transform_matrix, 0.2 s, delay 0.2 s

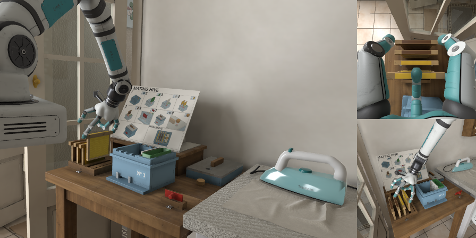R 473 455 980, -16 55 -82, 75 -46 -46, 104, tips 0 -80 147, 76 -24 147, 49 64 147, 12 -16 109, -82 -28 146. Base. Camera -25 -698 1227, 63 76 -15, 77 -63 5
matrix: 0.636 0.754 -0.164 0.473 0.693 -0.464 0.552 0.455 0.340 -0.464 -0.818 0.980; gripper: 0.104; thumb: 0.000 -0.080 0.147; index: 0.076 -0.024 0.147; middle: 0.049 0.064 0.147; ring: 0.012 -0.016 0.109; little: -0.082 -0.028 0.146
base: 0.000 0.000 0.000

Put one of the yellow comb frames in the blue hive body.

matrix: 0.628 0.761 -0.164 0.487 0.697 -0.456 0.554 0.425 0.346 -0.462 -0.816 1.052; gripper: 0.089; thumb: 0.000 -0.081 0.147; index: 0.076 -0.024 0.146; middle: 0.039 0.055 0.149; ring: 0.012 -0.016 0.110; little: -0.070 -0.022 0.149
